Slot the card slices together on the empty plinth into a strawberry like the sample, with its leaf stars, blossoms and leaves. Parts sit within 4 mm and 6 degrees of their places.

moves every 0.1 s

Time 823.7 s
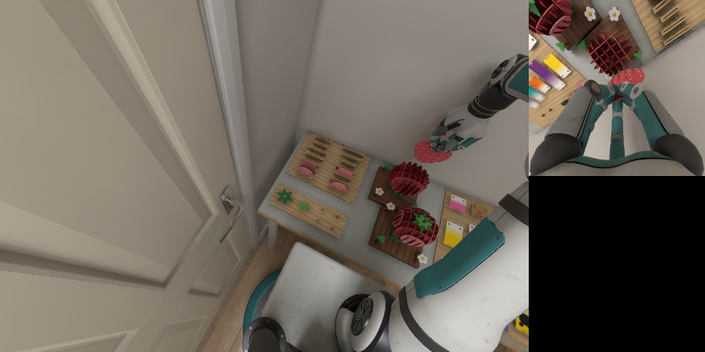C561 R641642352500600500550500586010t500490646i509498647m507512646r493512646l491498647e587544273

hold
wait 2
Ri497504498
Rt500502499l504504498
hold
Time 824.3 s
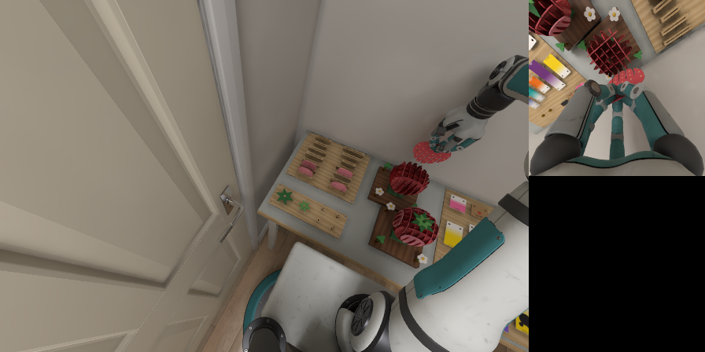C561 R641642352500600500550500586010t500490646i509498647m507512646r493512646l491498647e587544273

hold
R505504497499499503500l503504497
R508509496498499506500
R506511497
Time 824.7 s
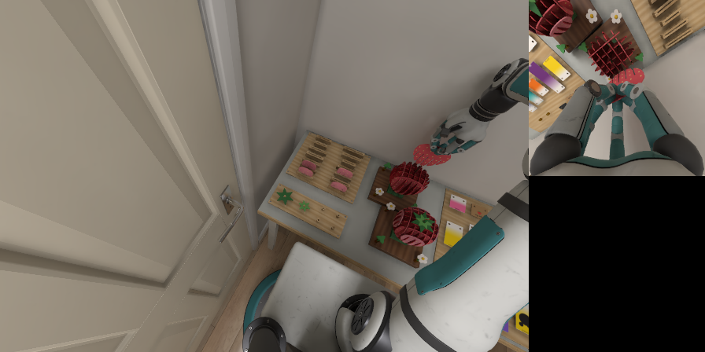C560 R643644351495600499549503587010t500489646i509498647m507512646r493512646l491498647e590546275

R502509498
R500507499
R500507500
R500510501
